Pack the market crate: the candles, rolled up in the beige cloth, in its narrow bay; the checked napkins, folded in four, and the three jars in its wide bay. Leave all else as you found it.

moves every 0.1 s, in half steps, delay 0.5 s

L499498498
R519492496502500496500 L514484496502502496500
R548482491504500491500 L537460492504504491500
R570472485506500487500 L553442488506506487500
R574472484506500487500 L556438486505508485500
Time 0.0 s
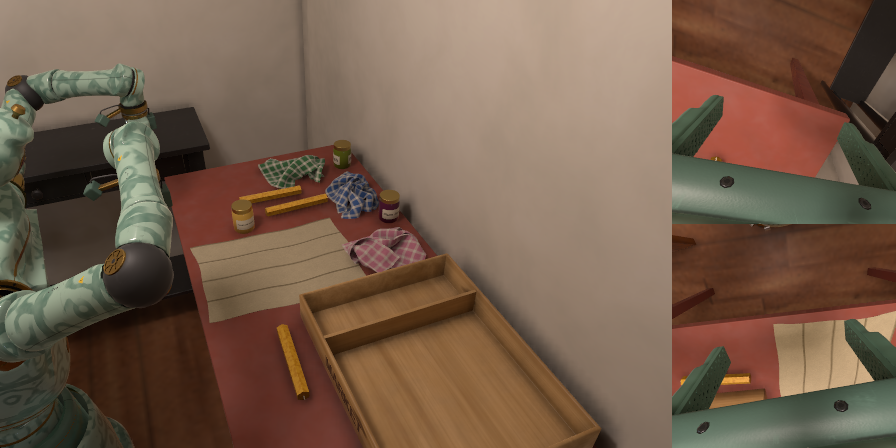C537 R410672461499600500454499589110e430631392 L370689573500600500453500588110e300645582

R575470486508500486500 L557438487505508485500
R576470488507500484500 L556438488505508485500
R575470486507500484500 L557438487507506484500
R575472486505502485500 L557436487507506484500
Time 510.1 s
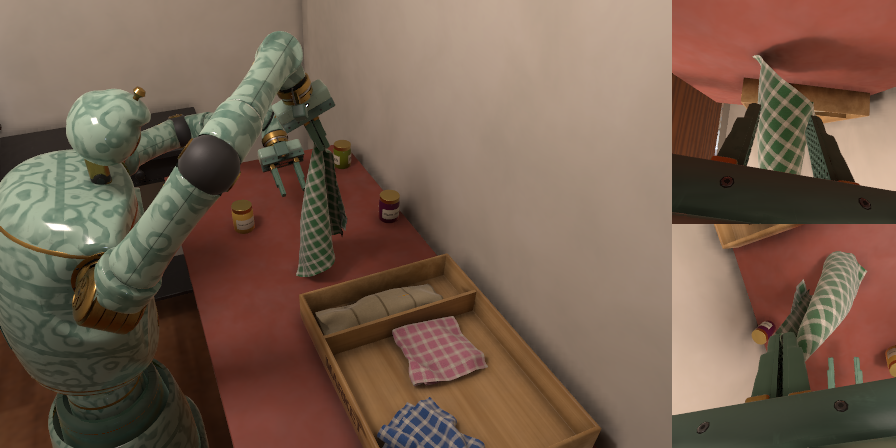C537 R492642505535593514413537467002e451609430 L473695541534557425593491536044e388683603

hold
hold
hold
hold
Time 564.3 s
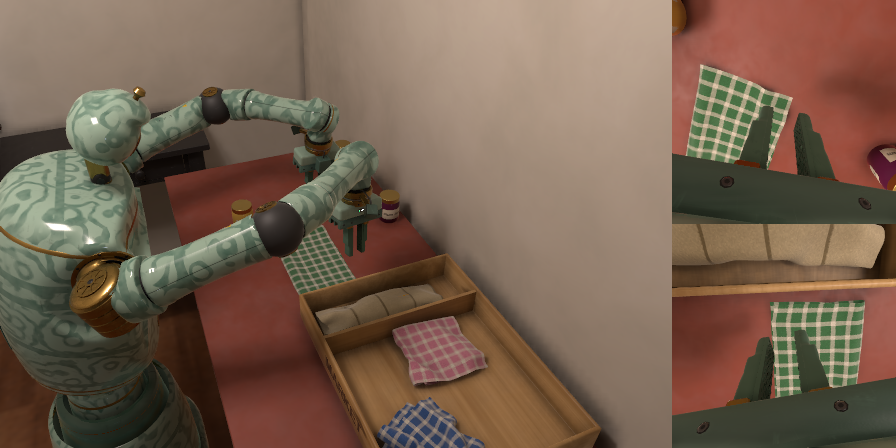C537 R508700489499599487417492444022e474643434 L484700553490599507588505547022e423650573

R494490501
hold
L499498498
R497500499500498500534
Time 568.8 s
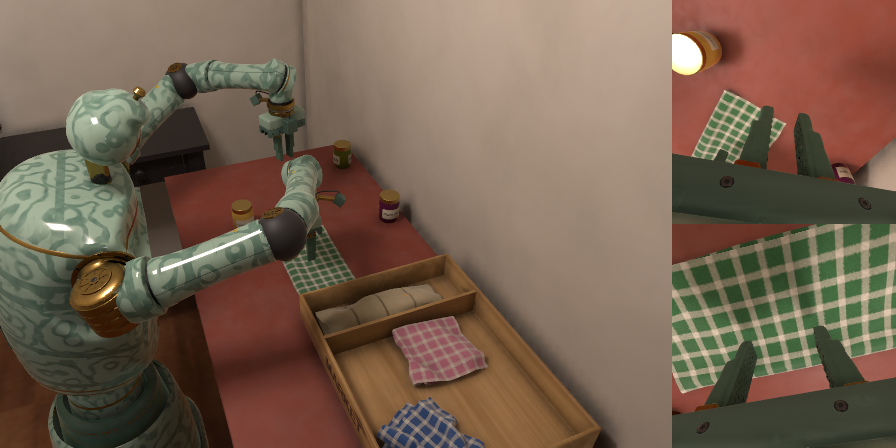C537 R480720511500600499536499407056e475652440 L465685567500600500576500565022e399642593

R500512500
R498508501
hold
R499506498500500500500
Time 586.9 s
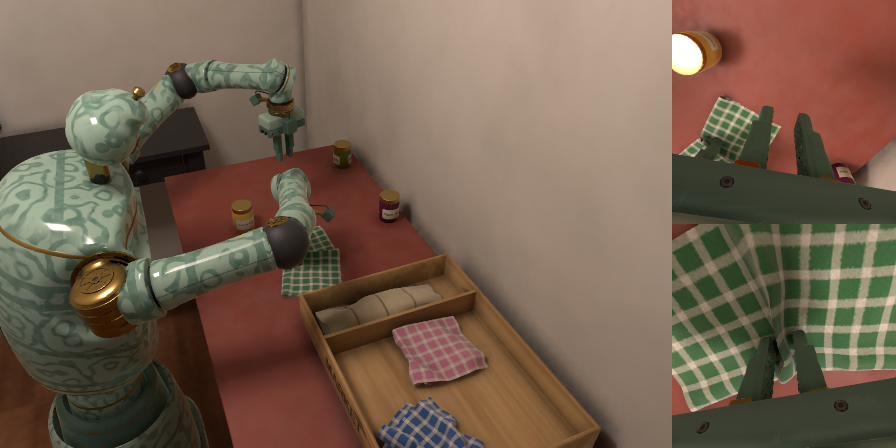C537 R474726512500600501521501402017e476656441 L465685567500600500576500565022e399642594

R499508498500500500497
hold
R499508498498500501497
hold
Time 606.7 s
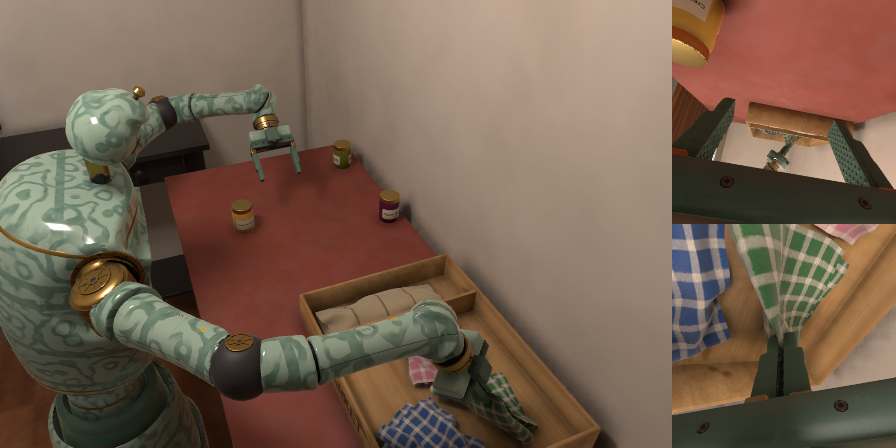C537 R564707396552585508544466583002e466660374 L462696561527567431593500536090e377671608

R494516485509504499500
R496510489
hold
hold
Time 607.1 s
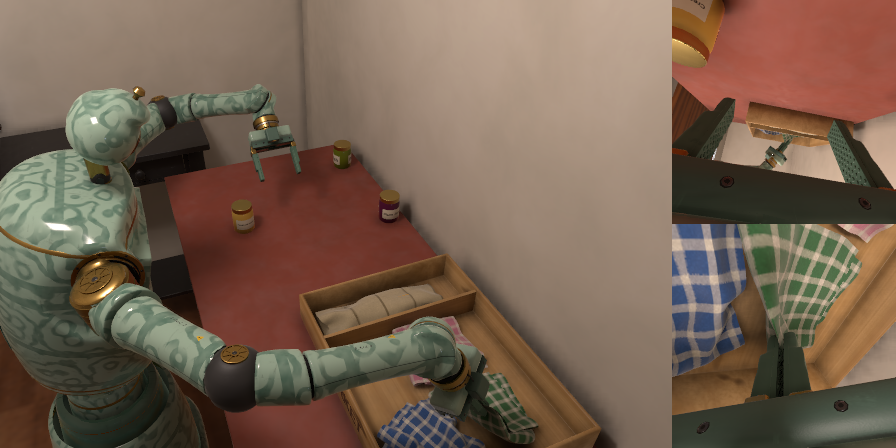C537 R563711393552585512545461580002e464662371 L462696561527567431593500536090e377671608

R498498501
hold
R500500500503502501500
R499504498505508501500
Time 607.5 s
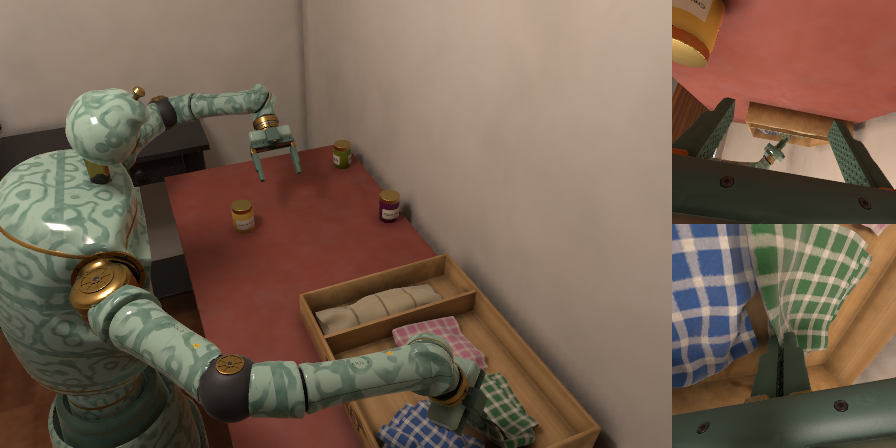C537 R562714391552584514547458578002e462663369 L462696561527567431593500536090e377671608

R501508497508514502500
R501510497511518503500
R501510497513520502500
R501510497513522502500
R501510495511520503500
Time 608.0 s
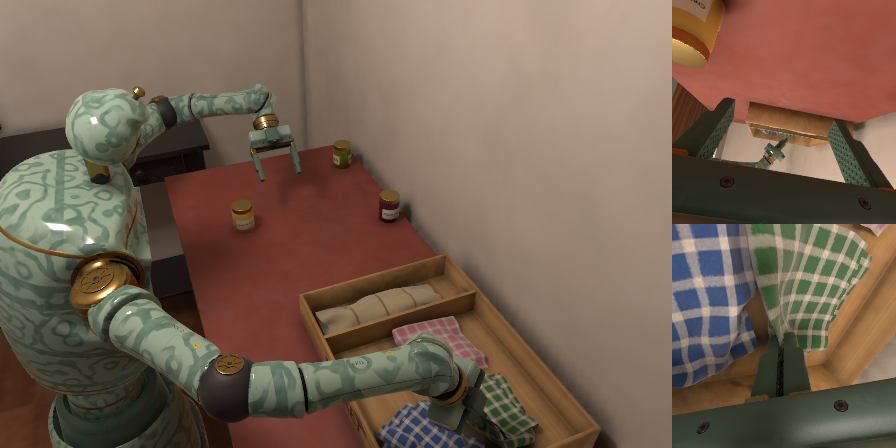C537 R562714391552584514548457577002e463664369 L462696561527567431593500536090e377671608

R502510496508518502500
R503510498507516500500
R503508498505514501500
R503508498505512501500
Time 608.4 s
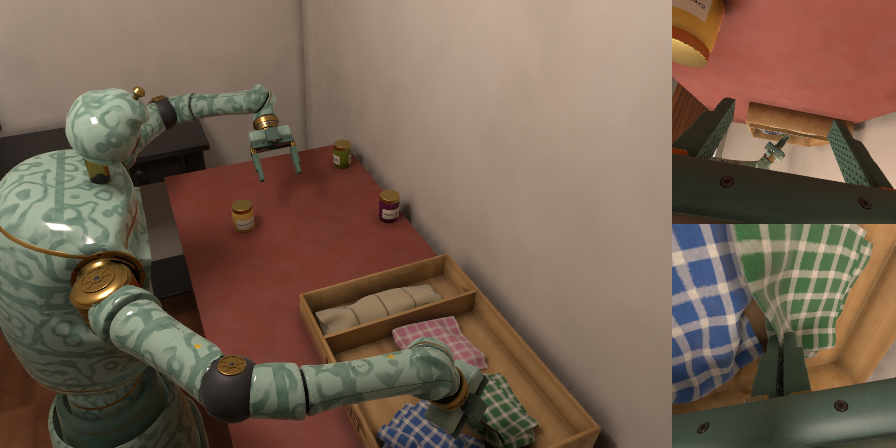C537 R563716390553584514558452566002e463665369 L462696561527567431593500536090e377671608

R503508498505514501500
R503508498504514500500
R502506499
hold
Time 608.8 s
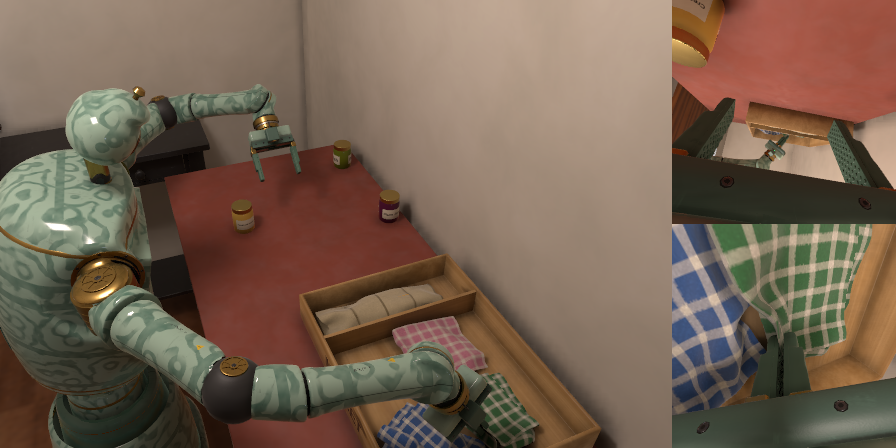C537 R564719390553584513567450555002e463666370 L462696561527567431593500536090e377671608

R500500500500500500500
hold
hold
R499498498500500500517
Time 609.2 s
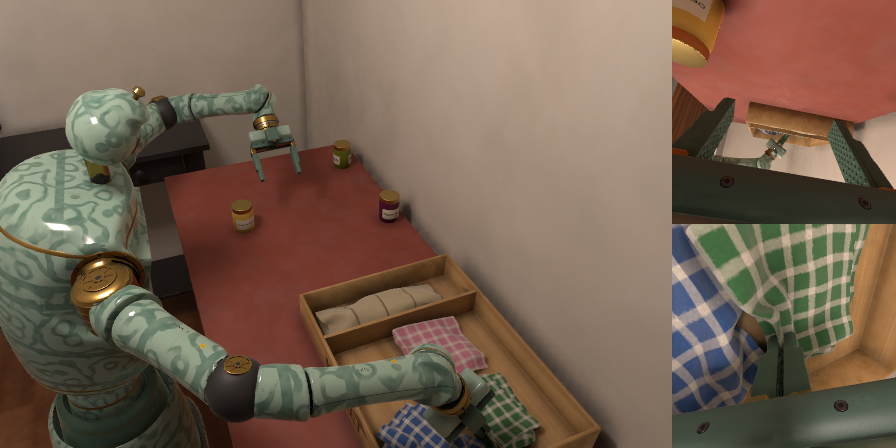C537 R564720389553584511572448547002e464666371 L462696561527567431593500536090e377671608

R497496499
R496496498
hold
R495496499
R493494500
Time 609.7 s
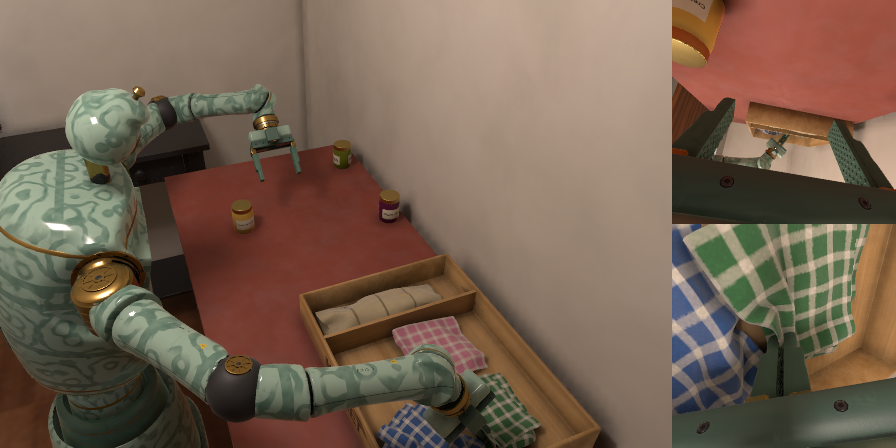C537 R565721389553584511572449547002e464666371 L462696561527567431593500536090e377671608

R492492498
R492492498
R489490497
R486486496
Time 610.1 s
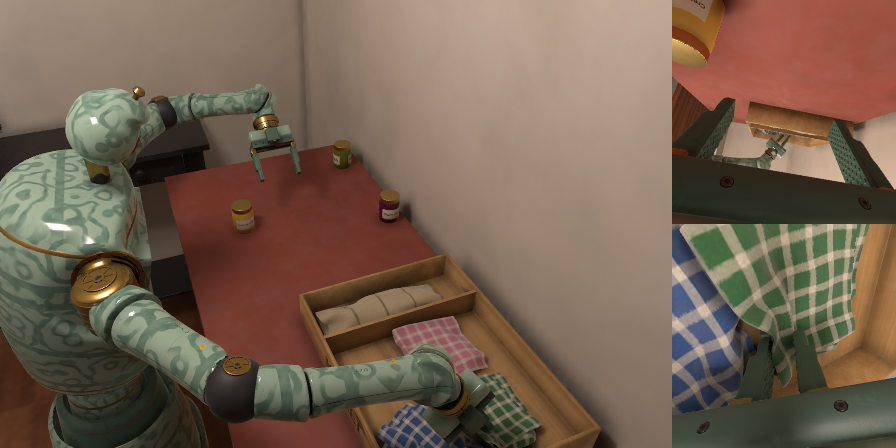C537 R564720389553584511572449547019e464666370 L462696561527567431593500536090e377671608

R484482496
R482480497
R480470498500506507500
R478460499499510514500
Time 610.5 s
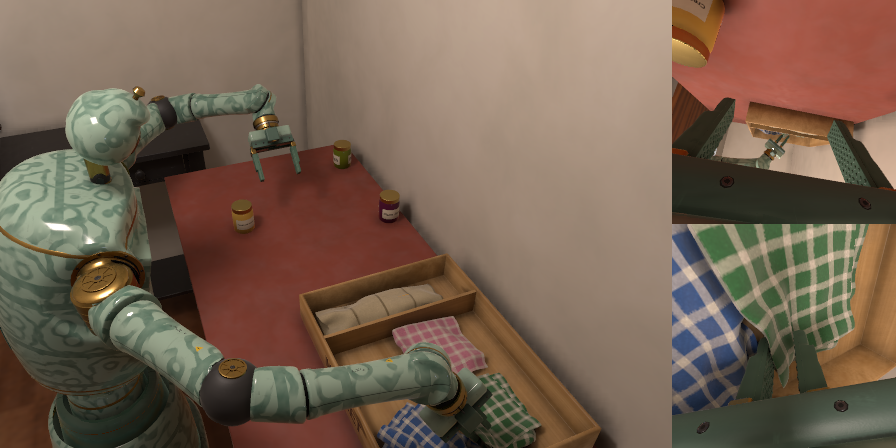C537 R562719389553584511572449547019e462665369 L462696561527567431593500536090e377671608

R478454501498512517500
R478452501498514517500
R483450503501516518500
R489450509506520518500
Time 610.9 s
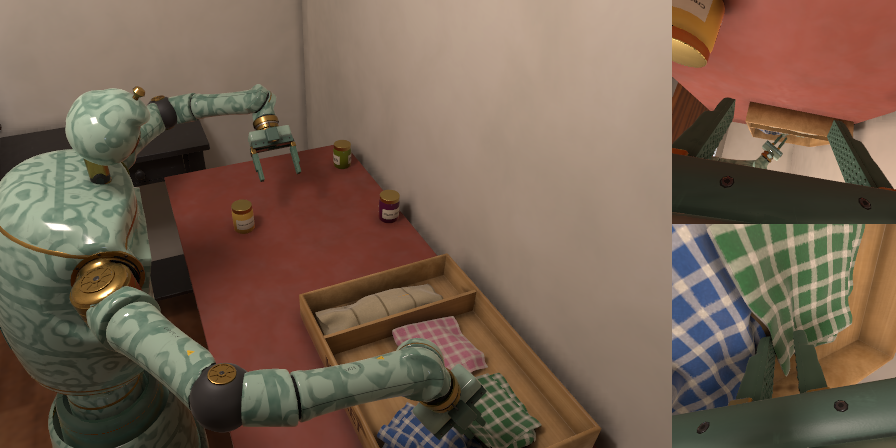C537 R559714388552585510573450546019e460664366 L462696561527567431593500536090e377671608

R491448512507522517500
R491448512506522518500
R490448511506522518500
R492448510507522517500
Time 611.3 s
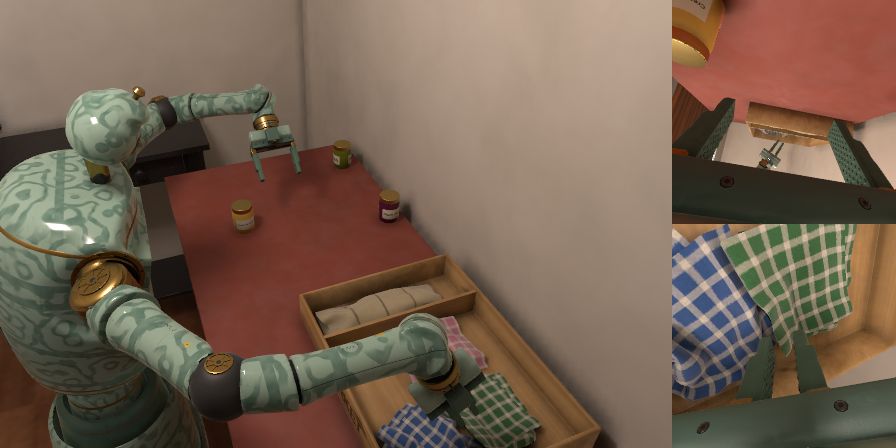C537 R555706388543590506582458540019e460660367 L462696561527567431593500536090e377671608

R492448510507522517500
R491448512506522518500
R491448512505520516500
R490452511506520515500
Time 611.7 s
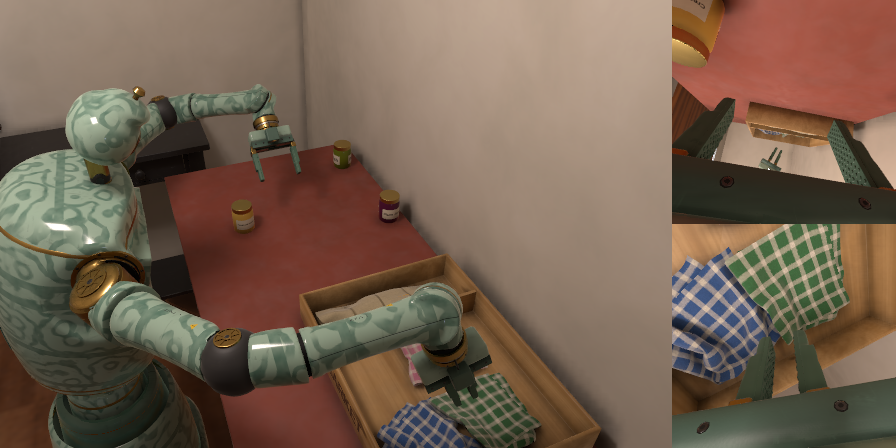C537 R553694391531595504592469523019e465652375 L462696561527567431593500536090e377671608

R492468507
R497488502500504504500
hold
hold
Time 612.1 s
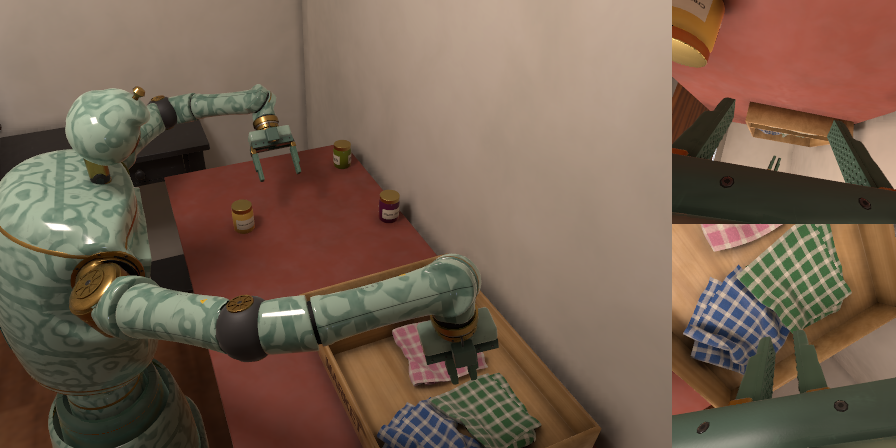C537 R551684393520598505598479507019e469646386 L462696561527567431593500536090e377671608

R496504493501516502540
R493508488502530503540
R491512484502536503540
R489512485500536504522
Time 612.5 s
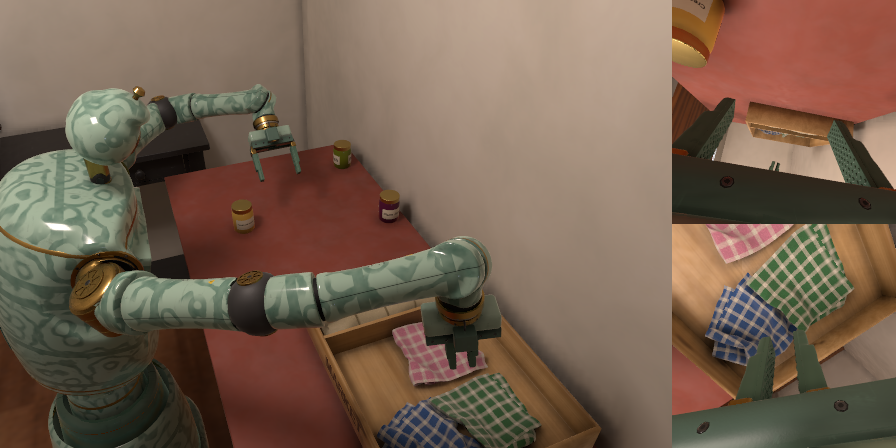C537 R550680394516598506599484501019e471644391 L462696561527567431593500536090e377671608

R489510485500536504500
R489510485500536504500
R489510485502536503500
R491510484502536503500
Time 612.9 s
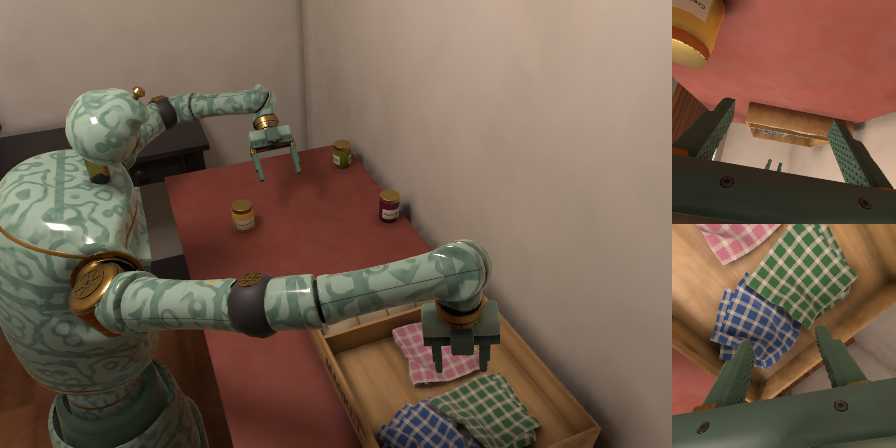C537 R549682392515599505598486485061e471645390 L462696561527567431593500536090e377671608

R491510484500536504500
R490512487500536504500
R490510487500536504500
R489510485502536503500
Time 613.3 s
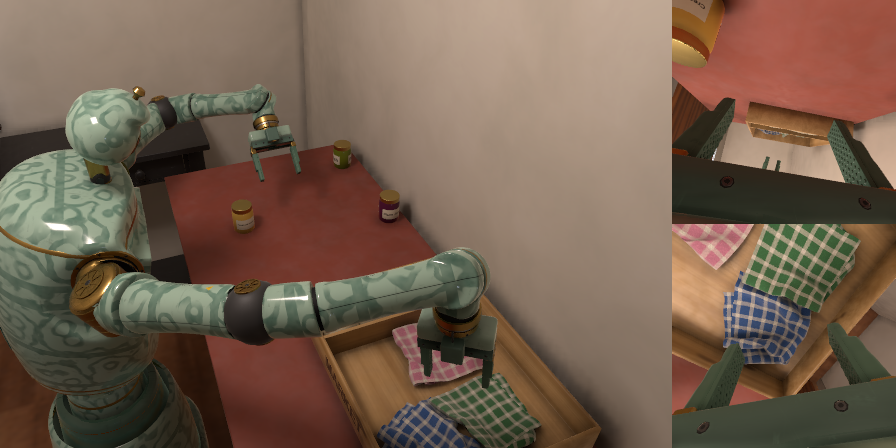C537 R547684389512599502591490460080e470646387 L462696561527567431593500536090e377671608

R489510485502536503500
R489510485500536504500
R489510485500536504500
R490510487502534503500
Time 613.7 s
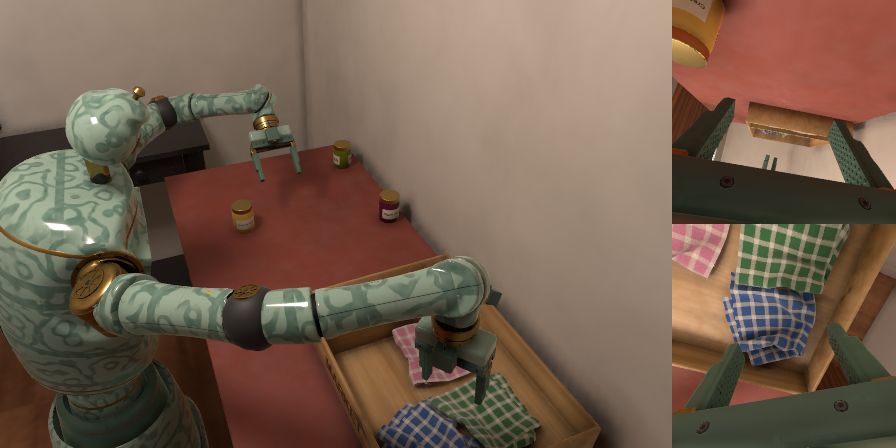C537 R546686387509600500580493440080e470647387 L462696561527567431593500536090e377671608

R489512485503534505500
R489510485501536506500
R490510487500536504500
R491510489500534504500
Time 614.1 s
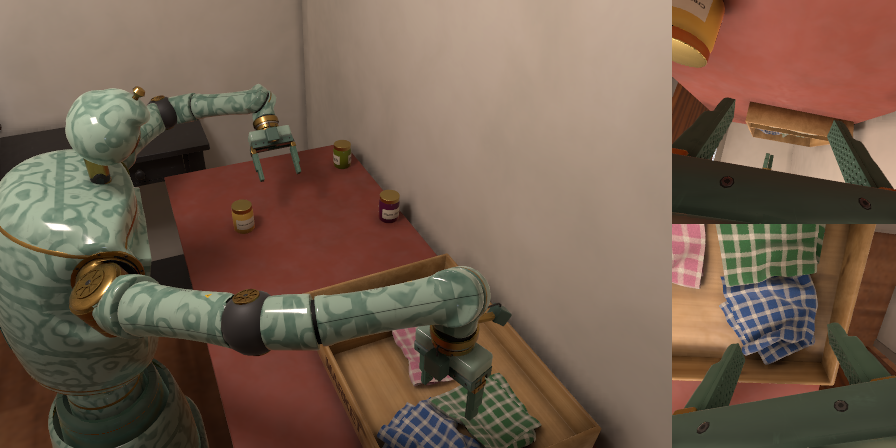C537 R544689384505600499559496419080e470648385 L462696561527567431593500536090e377671608

R493506492501520502500
R496502498500508500500
hold
hold
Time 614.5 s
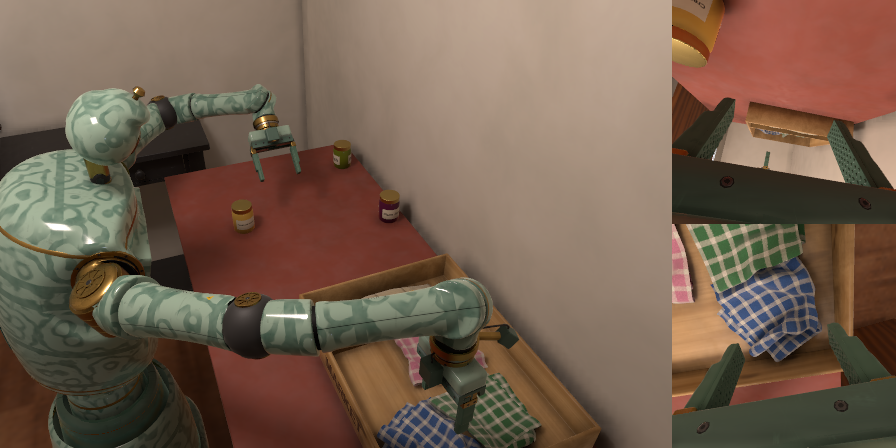C537 R542691381502600500539499408080e470649385 L462696561527567431593500536090e377671608

R488506507498514501493
R478516513495530503500
R471520514495538503493
R471520517495540503500
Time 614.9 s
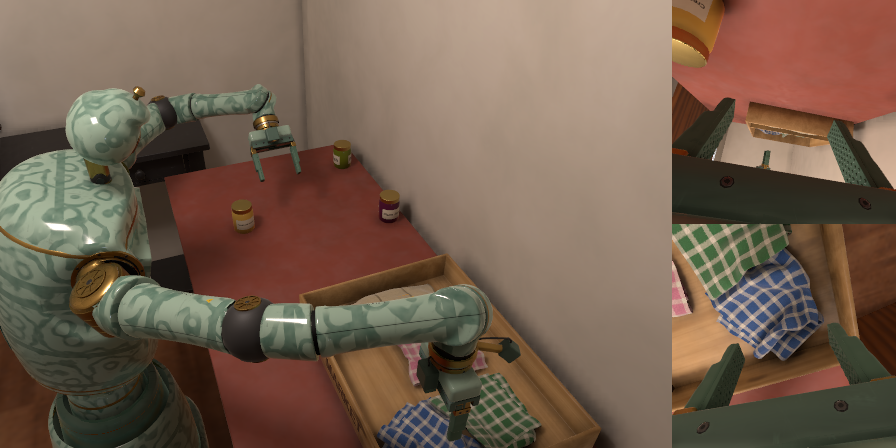C537 R541693380500600500527500404080e470650384 L462696561527567431593500536090e377671608

R471520517496538505493
R471520517496538505500
R471522517495538503493
R472520519495538503500
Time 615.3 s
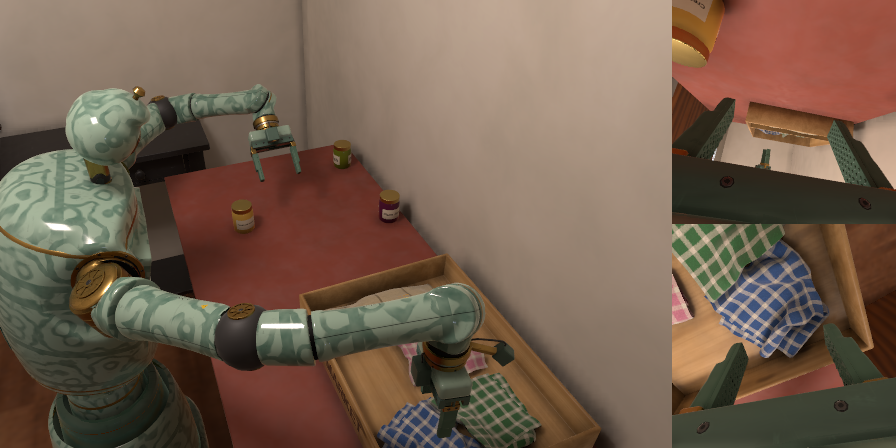C537 R538695382498600497510497401066e467650379 L462696561527567431593500536090e377671608

R471520517496538505493
R472522516496538505500
R477526511495534503493
R482528508493528504500
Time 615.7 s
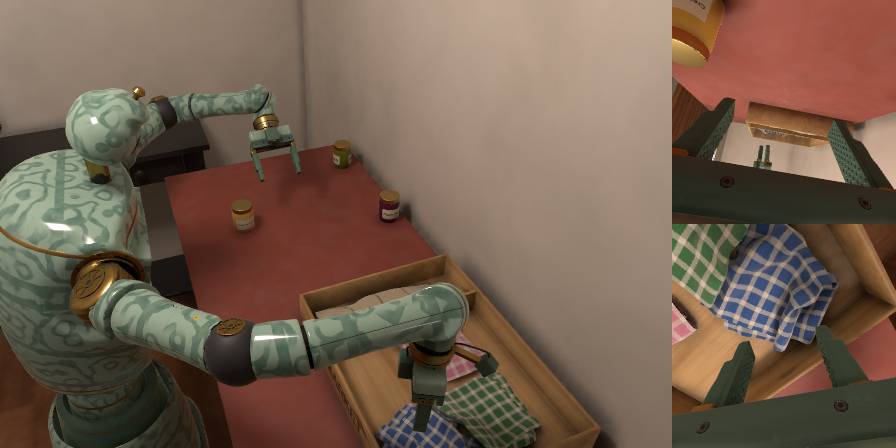C537 R532700386494600495483494402052e464652374 L462696561527567431593500536090e377671608

R485530506493524504493
R487530505495522503500
R486530504495522503500
R488528503495522503500
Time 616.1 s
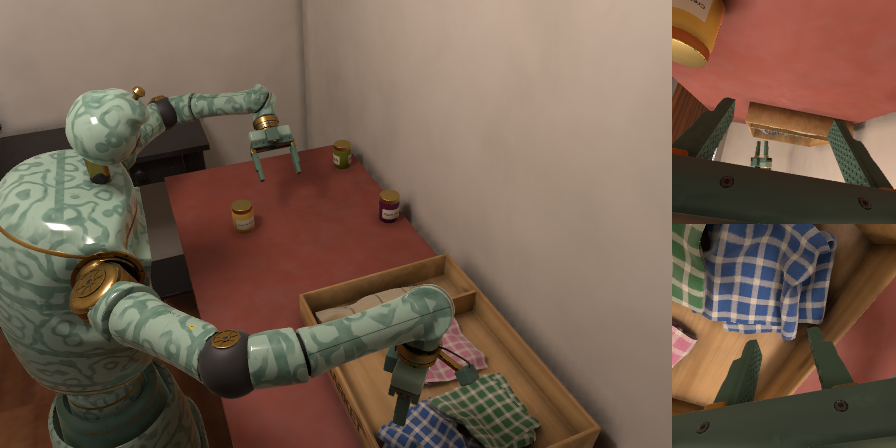C537 R527705389490599493458489410038e463655372 L462696561527567431593500536090e377671608

R491518501497514502500
R496506500
hold
R498498501500500500500
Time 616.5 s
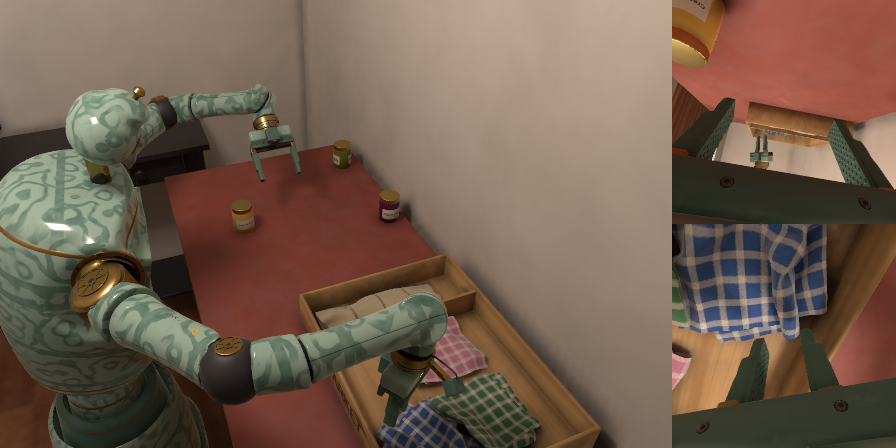C537 R524711390486599491445485418031e463657371 L462696561527567431593500536090e377671608

R500500500
R498506497
R496514493
R493518492
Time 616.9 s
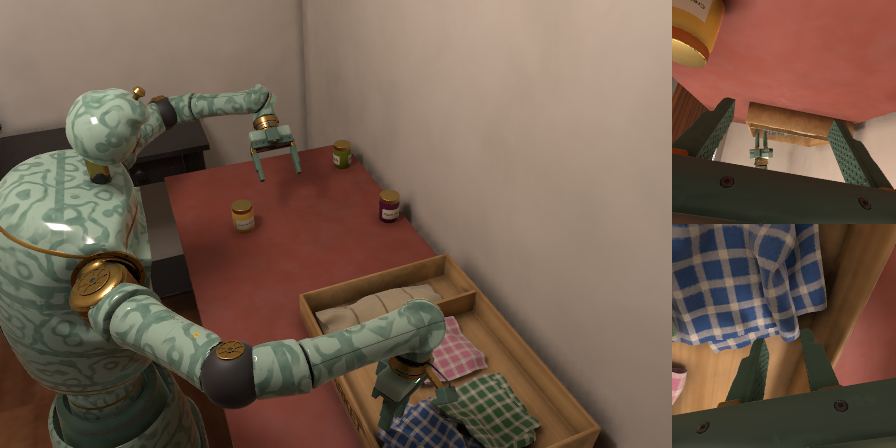C537 R523714391484598490439482423031e463659371 L462696561527567431593500536090e377671608

R493518492
R495516496
R496514498
R497512499
R497512499
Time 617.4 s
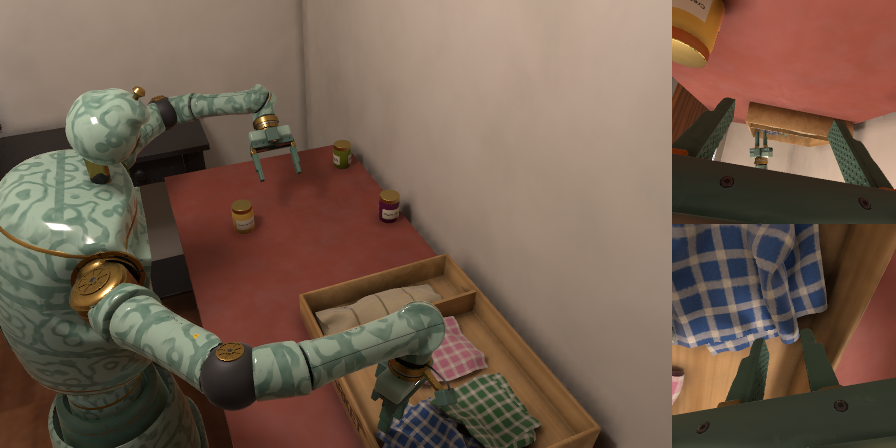C537 R522716390484598490439482423031e463660370 L462696561527567431593500536090e377671608

R497514499e500498500
R497512499
R500506500
hold
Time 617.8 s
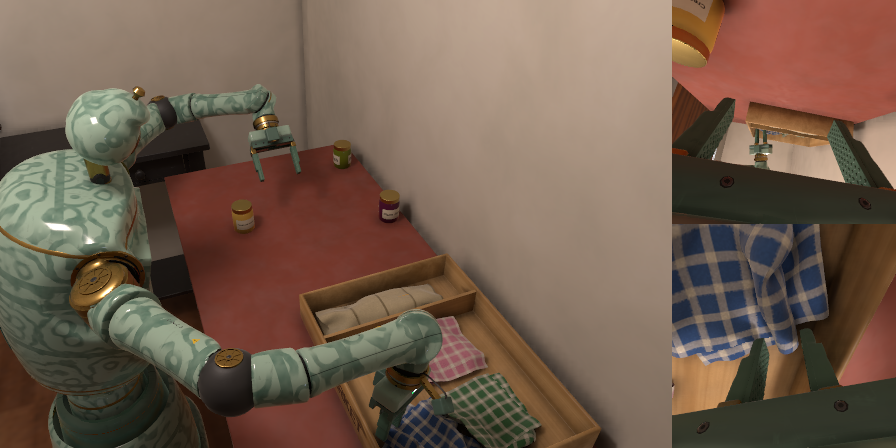C537 R522719389484598490438482423031e463661369 L462696561527567431593500536090e377671608

hold
hold
hold
R498498501500500500492
